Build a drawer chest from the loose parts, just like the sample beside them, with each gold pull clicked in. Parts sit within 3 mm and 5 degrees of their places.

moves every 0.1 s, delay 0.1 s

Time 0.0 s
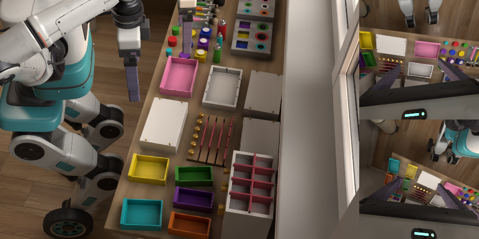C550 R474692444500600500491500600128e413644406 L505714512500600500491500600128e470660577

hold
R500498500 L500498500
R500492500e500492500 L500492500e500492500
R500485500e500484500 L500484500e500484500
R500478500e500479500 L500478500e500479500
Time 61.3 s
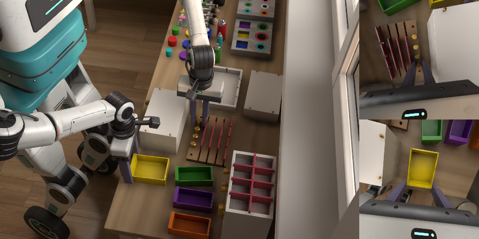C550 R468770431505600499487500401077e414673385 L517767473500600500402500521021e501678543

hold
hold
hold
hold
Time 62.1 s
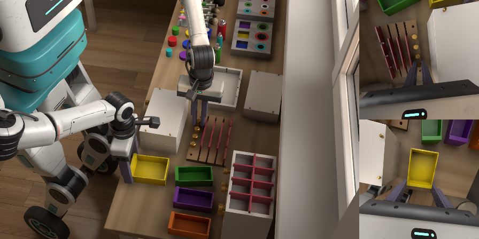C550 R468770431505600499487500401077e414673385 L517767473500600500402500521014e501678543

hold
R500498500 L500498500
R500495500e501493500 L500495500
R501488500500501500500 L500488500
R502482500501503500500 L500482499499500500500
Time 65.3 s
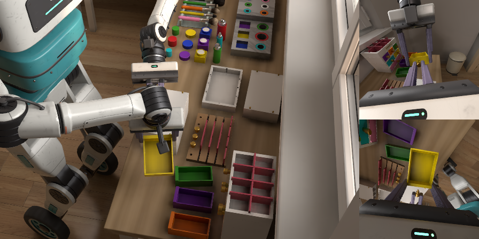C550 R487740436497593537400500492077e418666388 L487734442507542409400500492014e493703577

L501504492
L500503492
L500503493e502500492
L500503494
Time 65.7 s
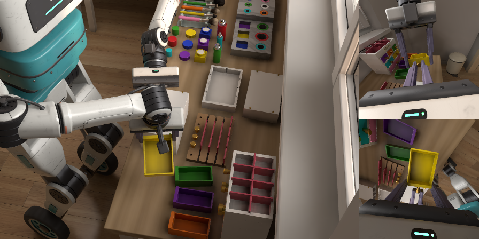C550 R487740436497593537400500492077e418666388 L487736438506541409400500493014e494704574

L501503494
L501502494
R500499502501500500500 L501502495
L501502496
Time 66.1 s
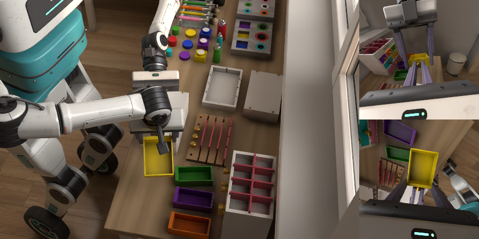C550 R487740435497593536400500493077e418666388 L487737436506541409400500494014e494704572

hold
L500500499
L500499502
L500498504
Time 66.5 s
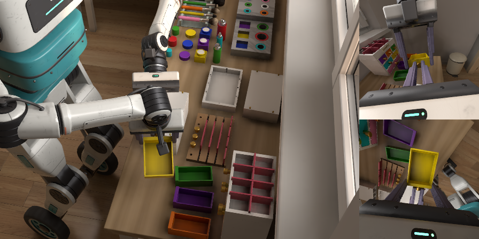C550 R487740435497593537400500493077e418666388 L487737436506541409400500493014e494704572

L500499503
L500499502
hold
hold
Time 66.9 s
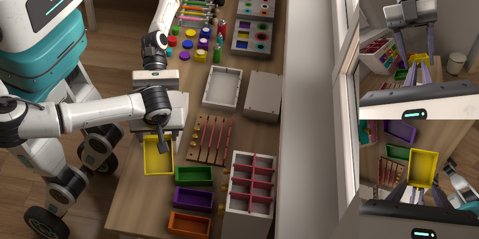C550 R487740436497593537400500492077e418666388 L487736437506541409400500493014e494704573

hold
hold
hold
L500499501500500500510
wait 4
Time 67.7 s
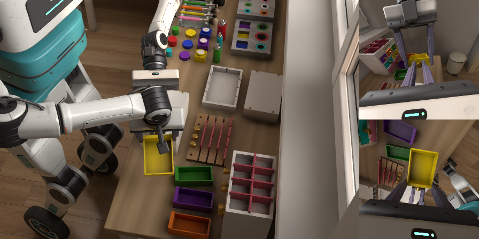C550 R487740436497593537400500493077e418666388 L487736437506541409400500493024e494704573

hold
L500500501
L500499503
L500496508
L500494514
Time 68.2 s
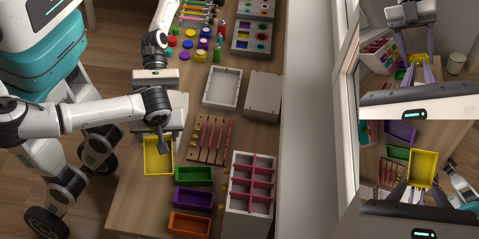C550 R487740436497593537400500493077e418666388 L487736438506541409400500493024e494703575

R497500501500499499500 L504496520502497501496
R493501502499497498500 L512500524504494503500
R482503504497491496500 L524507530508489506500e500487521
R467506508495484494500e481493489 L537513539511483509500e499485522
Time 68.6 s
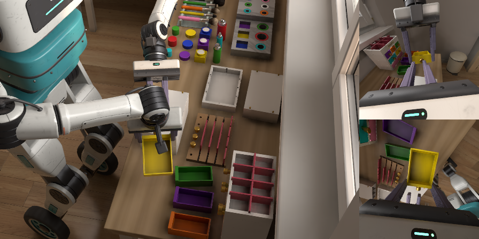C550 R485740437498593536401502489077e415666386 L491735448510545412401497487024e493700583

R455508511493478492500 L544517544513479510500e498486522
R450508512492475491500 L546517546513478510500e497488519
R448509514492473492500 L546517547512477509500e497489516
R448511517492472493500 L547518549512475508500e497491513
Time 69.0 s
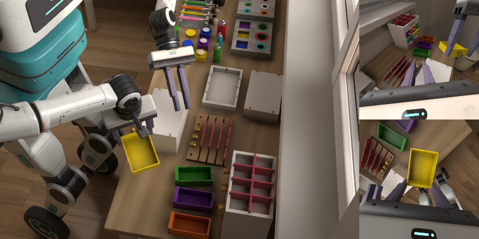C550 R466744441500597525411512456077e404663381 L510742467527563428411488456020e492694592

R451512523492472494500 L548518550512474507500e498493510
R454512528492472495500 L548517550511474506500e499495506
R463513531491472496500 L547517551510473504500e499497504
R477514532491473496500 L547516551509472503500e500499501
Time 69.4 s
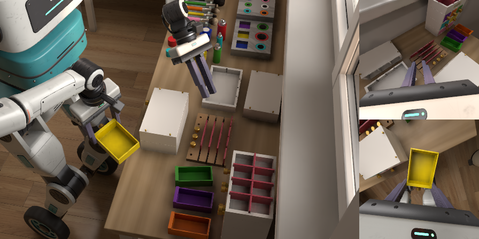C550 R445749451502599513439512422077e407663382 L530749490543577453437489423020e491692596

R494514533492474497500 L545515549508473502500e501500498
R512514532492476498500 L540514544507476500500
R518512526494481498500 L530510534506482499500
R514507517497488499500 L518506520504489499500
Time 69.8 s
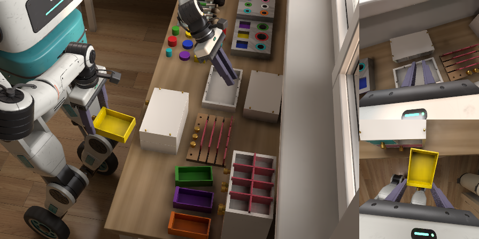C550 R444755465503600501473502404077e428664396 L548756510554582481470498405020e491692595

R507502508499494499500 L508502509502494499500
R503501502
R501500500 L500500501500500500500
L500500499
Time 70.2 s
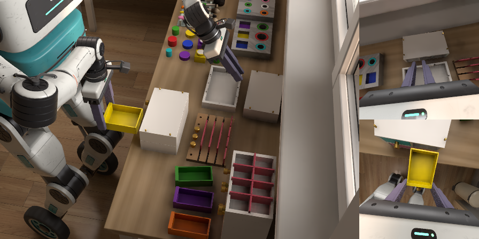C550 R447757468505600499481500402077e430665399 L551757514556582487478500403020e491693594

hold
hold
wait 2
R501501500 L501502500
R502502499 L503505499
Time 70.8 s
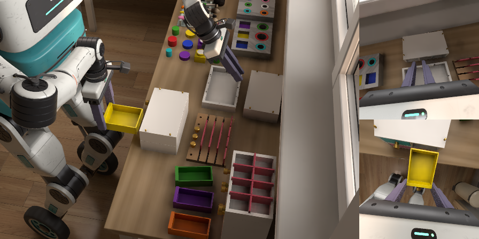C550 R447757468505600500481500402077e430665399 L552757514556582487477500403020e491693594

R504502499 L507510498
R507502498 L511515497
R510502498 L512517496
R513501497 L512517497
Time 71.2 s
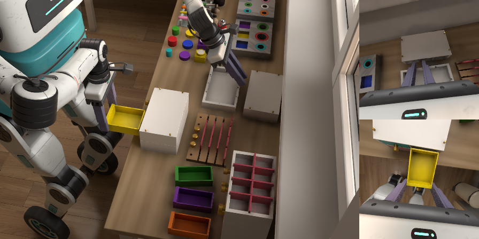C550 R450758467505600499481500402077e430665399 L556763513556582487477500403020e492695591

R516499497 L510516497
R519499496 L509514498
R523500495 L506509499
R526500495 L503504499500499500479
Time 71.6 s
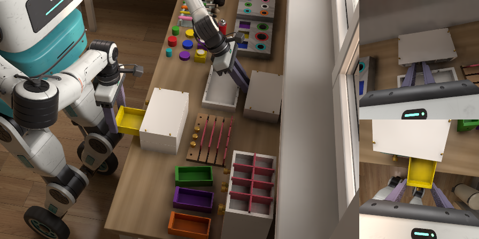C550 R458758466504600500481500402077e431666399 L560769512556582487477500403020e492698588

R527500495 L501502500
R525500494e505498506 L501500500500500500500
R521501495
R515501496 L500500500
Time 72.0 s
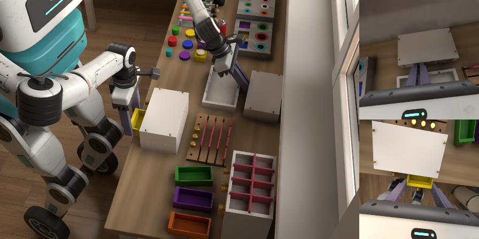C550 R469758464504600500481500402077e433665401 L560769512556582487478500403003e492698587

R508501498
R504500499
R502500500
hold
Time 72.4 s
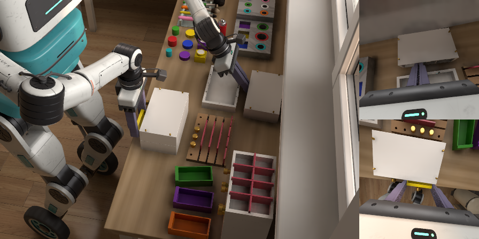C550 R472758463505600500481500402077e433666402 L560769512556582487478500403003e492698587

hold
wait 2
R500500500499500500510
R500500500499500500508
hold
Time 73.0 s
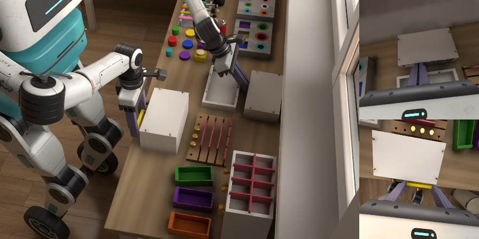C550 R472758463505600499481500402077e433666402 L560769512556582487478500403003e492698587

hold
hold
hold
R499500500
R497500500
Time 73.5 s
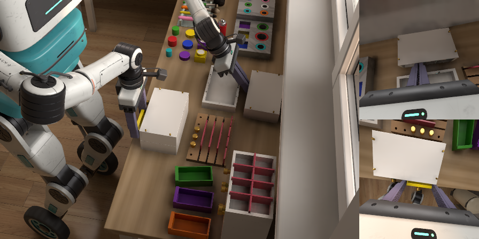C550 R472758463505600499481500402085e433666402 L560769512556582487478500403003e492698587

R493499501500501500500
R489499503
R489499503
R492499502
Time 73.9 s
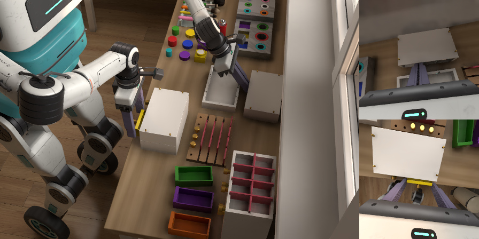C550 R468758464505600499480500402085e433665401 L560769512556582487478500403003e492698587

R496500501
hold
hold
R500500500500500500464
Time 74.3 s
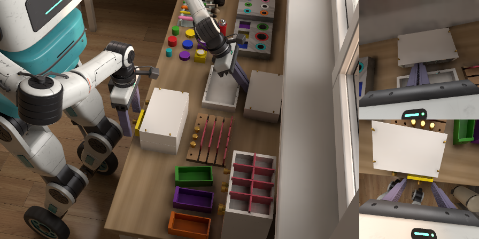C550 R467758464505600499480500402085e432665401 L560769512556582487478500403003e492698587

hold
hold
hold
hold
hold
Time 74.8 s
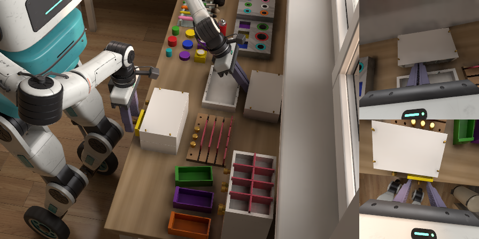C550 R467758464505600499480500402049e432665401 L560769512556582487478500403003e492698587

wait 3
R501500500
R503500499
R508500499
R512500498
R511500497
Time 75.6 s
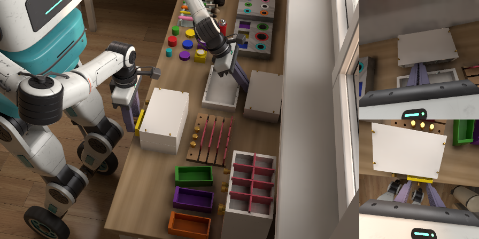C550 R469758464505600499480500402049e433666402 L560769512556582487478500403003e492698587

R509500498
R506500499
hold
R501500500
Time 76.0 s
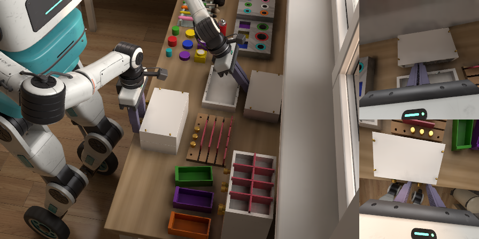C550 R472758463505600499480500402049e433666403 L560769512556582487478500403003e492698587

hold
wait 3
R498500500 L500498500
R495499501 L499494500
R490498502 L497486498
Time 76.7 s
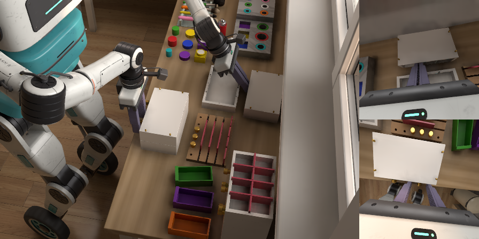C550 R472758463505600499480500402049e433666402 L560768512555582488478500403003e492697588

R487497502 L493478495
R488495500 L482472489
R491492496 L472471483
R495483486 L463471477499499499500e506495491
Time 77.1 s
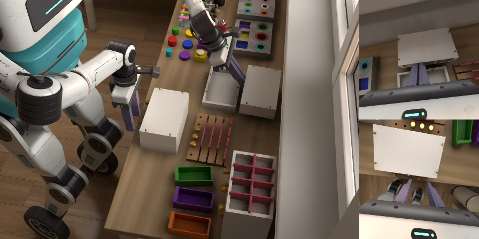C550 R467755463505600499480500402049e431664400 L552758508555582488478500402003e493695587

R499475475500499500509 L457473475e507496486
R509475465 L452476476
R519479458e479487484 L450480478
R527487455500499500500 L450483479
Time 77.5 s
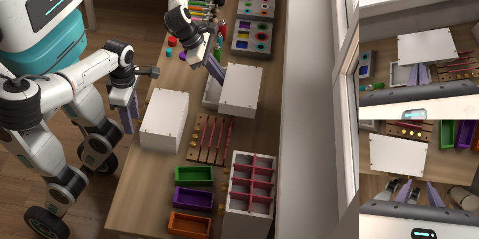C550 R471745449505600499481500402049e422659392 L532747497556582488479500402003e496694581

R531495454 L450485480500500500500
R532506454500499500500 L450488480e506499466
R532515453500499500500 L449492479e509486461
R532521452 L447495478e509477454
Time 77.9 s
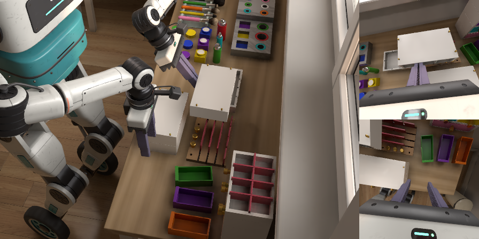C550 R485747429505600500483501402058e420662390 L511742488556582488479500402003e499693566

R531523452499499499500 L445496479e506472448
R528522457499498499500 L449496481500499500500e503471448
R523518464 L456497484e498472451
R516512477 L470498489e497480467
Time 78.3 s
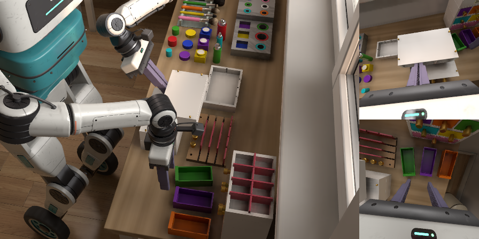C550 R497756410505600500484501401058e423669392 L489741480557582489480500402003e500681544

R509506488 L485499494e497488482
R504502497 L495499498
L498499499
R500500500
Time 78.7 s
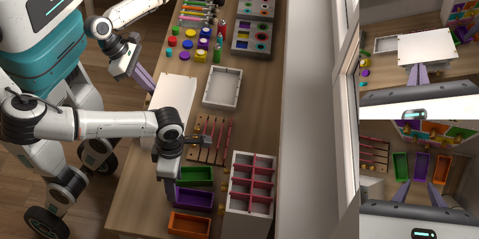C550 R499757407505600499484500401058e425670393 L485741478556582489480501402003e500678539

hold
hold
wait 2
R500502500 L498500500e500496498
R500505500 L495500501e500492496
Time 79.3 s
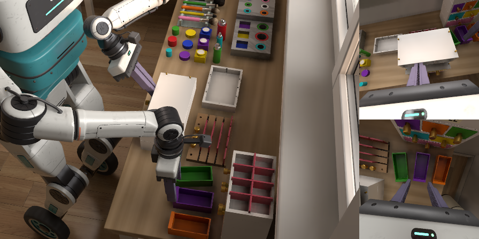C550 R499758407505600499484500401058e424670393 L485741478556582489480500402003e500678539

R501510500 L491501501e499489492
R501515500 L487503502499500500500e497489489
R501518500 L489504502e496490489
R500519500 L493505501e498493493
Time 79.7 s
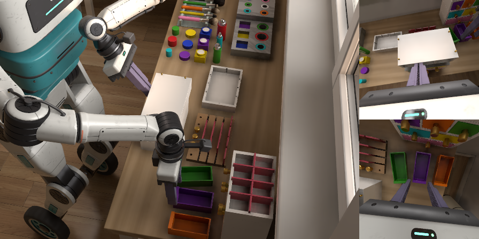C550 R500763407505600499484500401058e426673394 L480742479556582488480500402003e499673535

R500518500 L497507501e498496495
R501515499 L499508500e499494496
R501509500 L500507500e498493495
R500505500500500500460 L500506500e498496496
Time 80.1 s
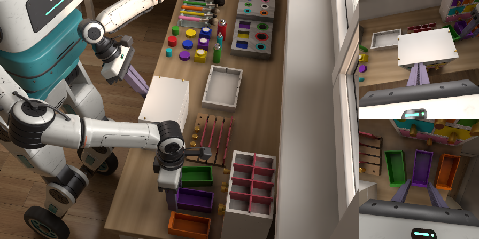C550 R500770407505600499484500401058e427677395 L480746479556582488480500402003e498671533

R500502500500500500460 L500504500e499499498
R500500500500500500460 L500502500e499499498
hold
R500500500500500500460 L500500500
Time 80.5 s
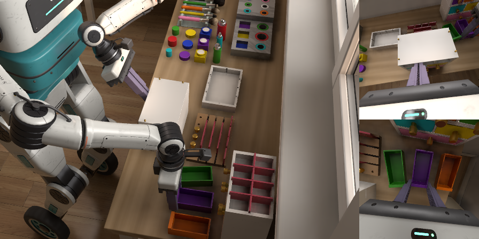C550 R500770407505600499484500401049e427677396 L480747479556582488480500402003e498670532

R501500500500500500490
R500500500500500500490
R500500500500500500490
hold
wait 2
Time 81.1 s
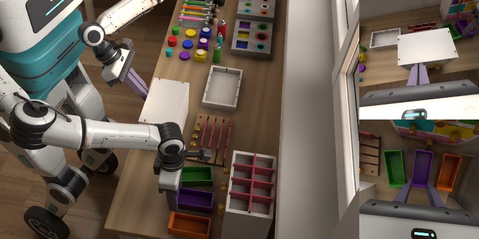C550 R500770407505600499484500401050e427677396 L480747479556582488480500402003e498670532

hold
hold
L500501500500500500510
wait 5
R500499500 L499498500
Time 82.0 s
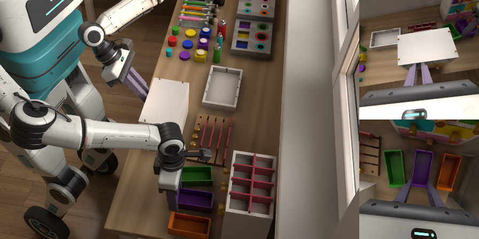C550 R500770407505600499484500401050e427677396 L480747479556582488480500402013e498671532

R500497500 L498496500
R500491500500501500500 L494491501
R500485501 L489484503e497489494
R498480504501505500500 L488479503e496478492
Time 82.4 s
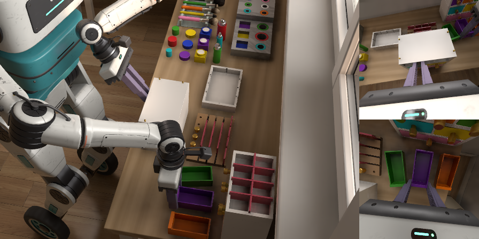C550 R500767407505600499484500401050e426675395 L477743480556582488480500402013e497668531

R496477508504511501500 L490478501e495472492
R495476513506516502500 L499478498500500502508e498473503
R493477517508521503500 L514476493501500505500e505478520
R492477520508525503500 L529474488502500509500
